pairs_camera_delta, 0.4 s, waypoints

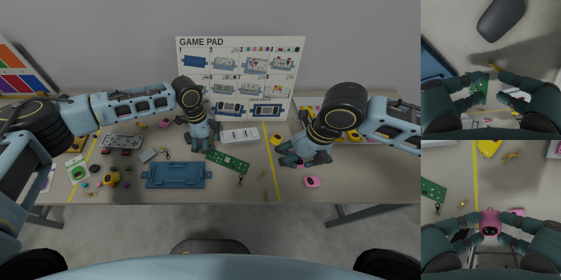R 242 63 509, 1 56 83, 100 -6 3, 22, tips 19 -20 108, 19 19 107, -19 17 106, -19 -18 107. L 0 16 618, 28 61 74, 34 -78 52, 17, tips 19 17 109, 19 -16 109, -19 -17 109, -19 17 109. Base. Head 0 56. Camera 1320, 0 -56 -83

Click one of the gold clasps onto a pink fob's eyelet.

R: position x=+0 y=+0 z=+0 grip=-15 thumb thumb_x=+0 thumb_y=+8 thumb_z=-5 index index_x=+0 index_y=-16 index_z=-14 middle middle_x=+0 middle_y=-13 middle_z=-9 ring ring_x=+0 ring_y=+14 ring_z=-11 | L: position x=+1 y=+12 z=+17 rotation rx=+0.2 ry=+0.0 rz=+0.0 grip=+1 thumb thumb_x=+0 thumb_y=+0 thumb_z=+0 index index_x=+0 index_y=+0 index_z=+0 middle middle_x=+0 middle_y=+0 middle_z=+0 ring ring_x=+0 ring_y=+0 ring_z=+0 | base forward=+0 left=+0 turn_left=+0.0 | head pan=-0.1 tilt=-0.1
